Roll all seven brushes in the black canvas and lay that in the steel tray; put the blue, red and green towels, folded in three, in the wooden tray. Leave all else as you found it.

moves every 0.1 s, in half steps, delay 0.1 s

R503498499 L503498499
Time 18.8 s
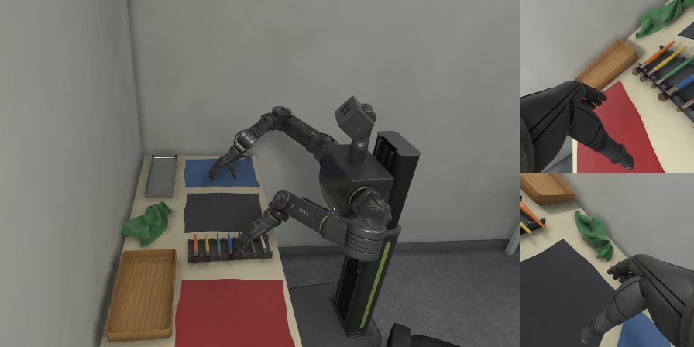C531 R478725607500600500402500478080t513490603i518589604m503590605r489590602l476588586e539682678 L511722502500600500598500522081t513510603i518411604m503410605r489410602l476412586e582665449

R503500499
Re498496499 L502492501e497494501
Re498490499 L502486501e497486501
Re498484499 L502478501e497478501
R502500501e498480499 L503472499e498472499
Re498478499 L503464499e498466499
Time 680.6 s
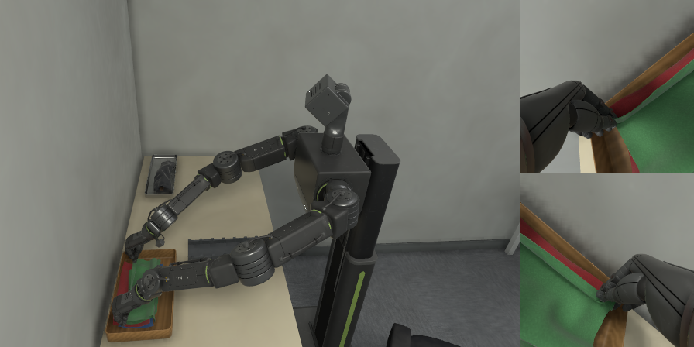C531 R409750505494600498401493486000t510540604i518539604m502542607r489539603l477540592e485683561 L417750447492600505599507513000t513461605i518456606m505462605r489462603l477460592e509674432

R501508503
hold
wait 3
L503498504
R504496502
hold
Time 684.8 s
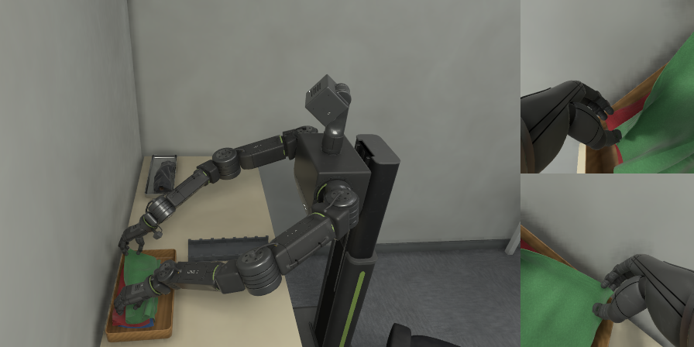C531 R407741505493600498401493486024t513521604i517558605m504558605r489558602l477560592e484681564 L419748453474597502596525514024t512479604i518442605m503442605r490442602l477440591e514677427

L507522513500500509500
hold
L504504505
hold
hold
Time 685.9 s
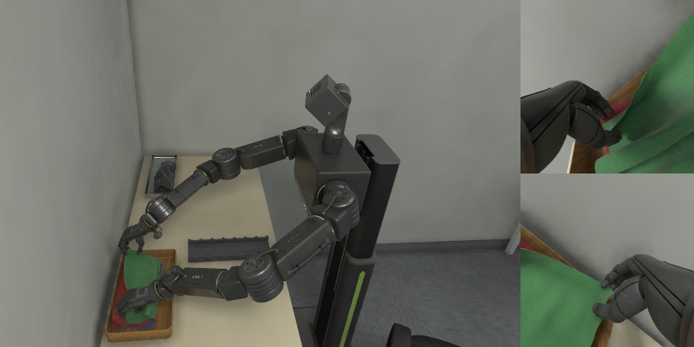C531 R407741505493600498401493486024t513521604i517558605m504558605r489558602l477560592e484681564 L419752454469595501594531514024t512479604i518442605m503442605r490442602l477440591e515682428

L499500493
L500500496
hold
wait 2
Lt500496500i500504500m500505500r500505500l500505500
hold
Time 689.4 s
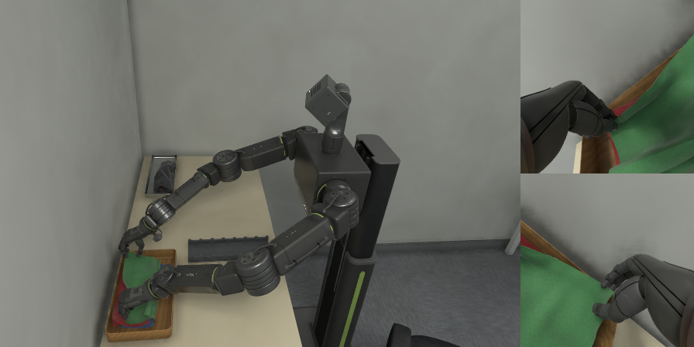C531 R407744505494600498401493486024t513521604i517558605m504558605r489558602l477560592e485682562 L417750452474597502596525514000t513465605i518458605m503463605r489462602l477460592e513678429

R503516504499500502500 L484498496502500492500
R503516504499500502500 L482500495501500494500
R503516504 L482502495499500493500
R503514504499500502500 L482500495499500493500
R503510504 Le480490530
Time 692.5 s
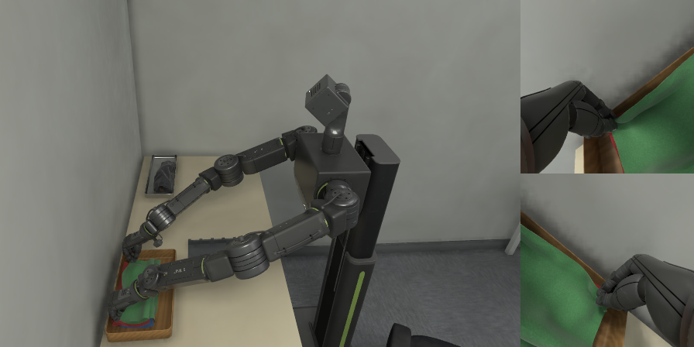C531 R407749505492600497401492486000t512533606i518541605m503542607r489539602l477540592e487685559 L411750450482598503598517514000t513465605i518458605m503463605r489462602l477460592e506674437

Rt503525489i499490495m501491495
Rt504532485i498483492m502488494
hold
Rt503526487i496484493
hold
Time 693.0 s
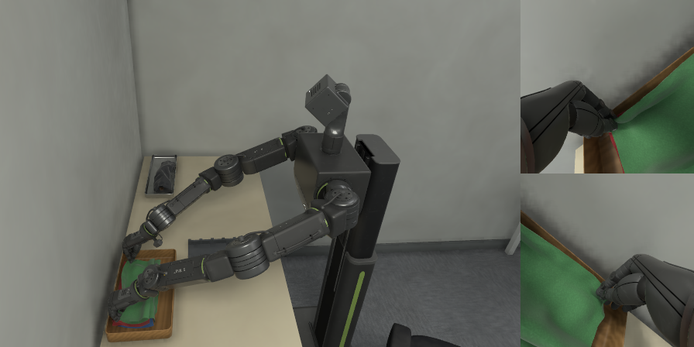C531 R407749505492600497401492486000t512543603i519542606m502538606r489538602l477539592e487685559 L411750450482598503598517514000t513465605i518458605m503463605r489462602l477460592e506674437

R505494503i497483492 L505494503
R505484503499500502500 L507484504501500498500
R505474503 L510474503500500496500
R504468505 L512466504501500494500
R505464503501500503500 L514462503501500494500
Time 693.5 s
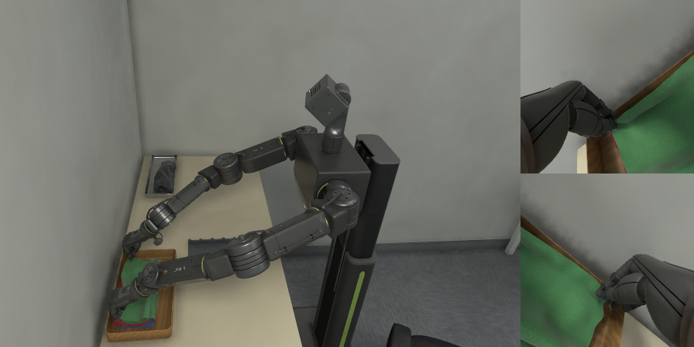C531 R407747505491600497401491486000t512543603i519541605m502538606r489538602l477539592e486684561 L412747450484599503598516514000t513465605i518458605m503463605r489462602l477460592e506672436

R507464504 L516464504501500494500
R510464503 L518464505501500494500
R513466505 L520464504
R516468504 L524466506500500496500
R522470505 L526468507
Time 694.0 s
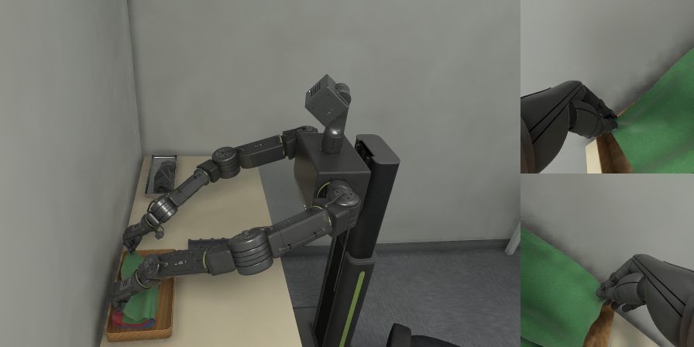C531 R408739505490599497401490486000t512543603i519541605m502538606r489538602l477539592e484681566 L415740451488599504598512514000t513465605i518458605m503463605r489462602l477460592e508665433

R527472505e491482525 L529472506500500496500
R529474506499500497500 L529472506
R530474507 L531476505
R532478508 L533478506
R535480507 L535480507e516478483
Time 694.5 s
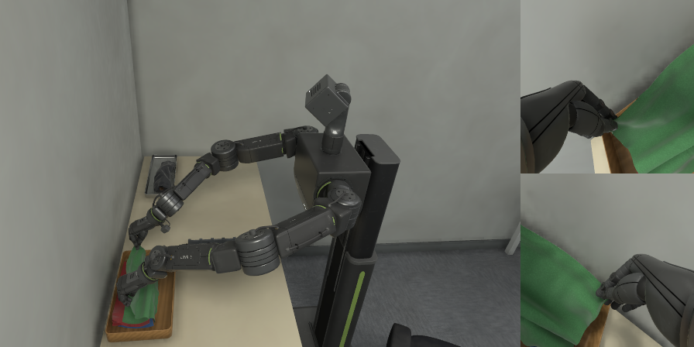C531 R414734506491600497401491487000t512543603i519541605m502538606r489538602l477539592e482677573 L421734452490599504599510514000t513465605i518458605m503463605r489462602l477460592e512660428

R535482507 L537482508e516480483
R536484505 L537484508
R537490506 L537488506501500498500
R537494506 L537494506
R537498508 L536498505
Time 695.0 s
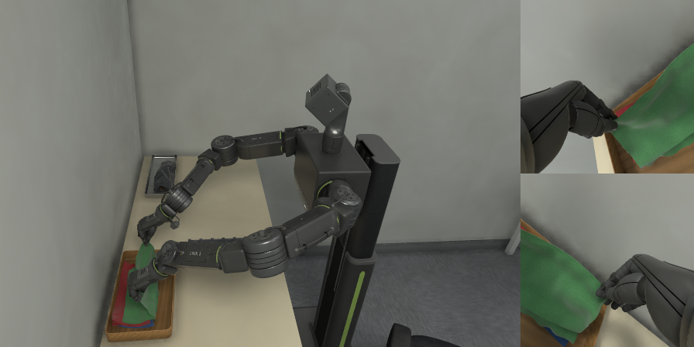C531 R421730507491600497401491487000t512543603i519541605m502538606r489538602l477539592e481675579 L429731453490599504599509514000t513465605i518458605m503463605r489462602l477460592e516656423

R535500507 L535500507
R531504505 L532504508
R529506506 L530506507
R527508505 L527508505
R522508505 L523508503
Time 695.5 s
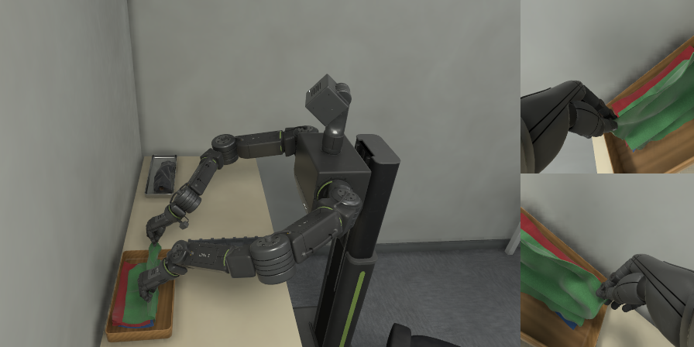C531 R428731508491600497401491487000t512543603i519541605m502538606r489538602l477539592e481676583 L435732454490599504599509514000t513465605i518458605m503463605r489462602l477460592e520657419

R516506504
L508502502
hold
hold
hold
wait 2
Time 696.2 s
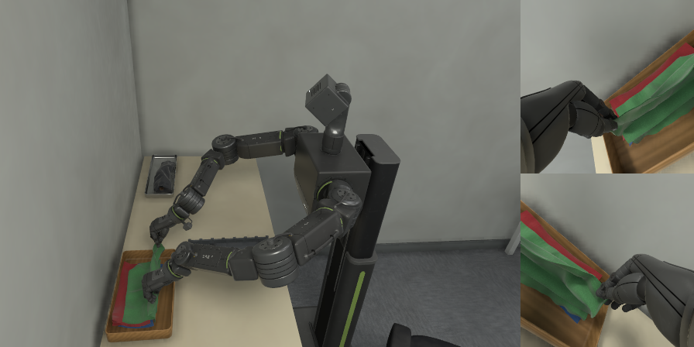C531 R430732508491600497401491487000t512543603i519541605m502538606r489538602l477539592e481677584 L438733454491599504599509514000t513465605i518458605m503463605r489462602l477460592e522658417

R500498500e498494495
L499498502
hold
hold
hold
R494500503501500498500 L494498499499500497500
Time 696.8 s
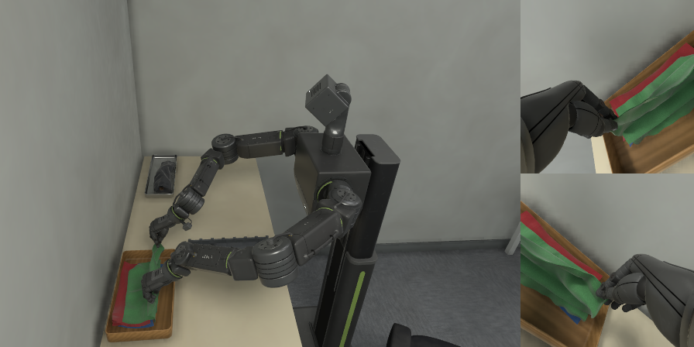C531 R430732508491600497401491486000t512543603i519541605m502538606r489538602l477539592e481676584 L437733454491599504599509514000t513465605i518458605m503463605r489462602l477460592e522658418

R486502504500500496500 L485500494
R478504504500500496500 L477500492500500496500
R476504503500500496500 L474502493500500496500
R474504502500500496500 L473502495501500494500
R472506501 L472504497
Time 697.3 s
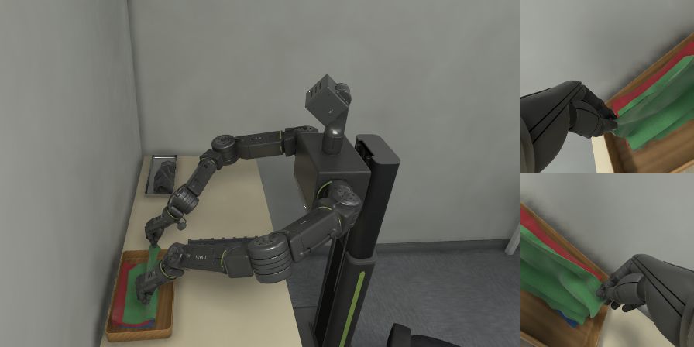C531 R426733508495600498401494487000t512543603i519541605m502538606r489538602l477539592e481677582 L433733452494600504599506514000t513464605i518458605m503463605r489462602l477460592e519657420

R473508499499500497500 L472504497500500496500
R473508499 L471506499500500496500
R474510498 L471508499e476520524
R476514499500500500500 L473512499501500498500e479524523
R478516500 L474516498501500498500e477520526
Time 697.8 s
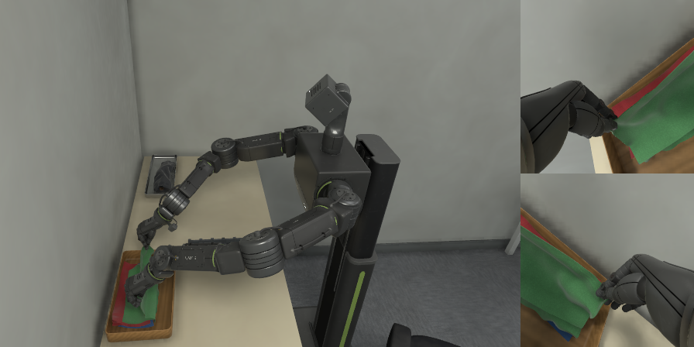C531 R419735507497600497401496486000t512543603i519541605m502538606r489538602l477539592e481678578 L426735451498600505599502514000t513464605i518458605m503464604r489462602l477460592e514659425

R479516498 L476518499e478518529
R479516500 L479518498e480520526
R480518499 L480518499498500499500t503473486
R482522500 L480522499
R483522498 L482522500
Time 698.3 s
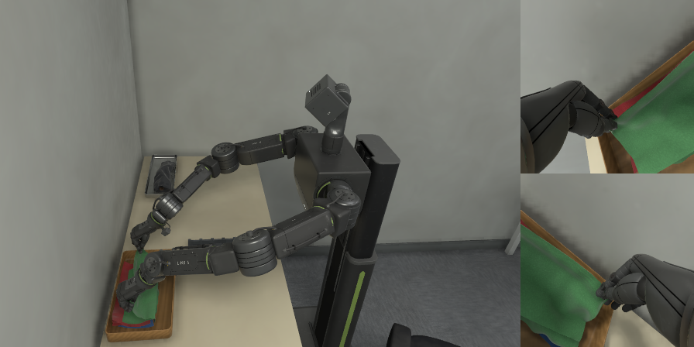C531 R414740507497600498401497486000t512543603i519541605m502538606r489538602l477539592e482680573 L421740450499600505599500514000t513464605i518458605m503464604r489462602l477460592e510663430

R486524502 L483524498
R488522501 L487524500
R490522502 L488524501
R491522500 L490524502
R495522502 L493524501
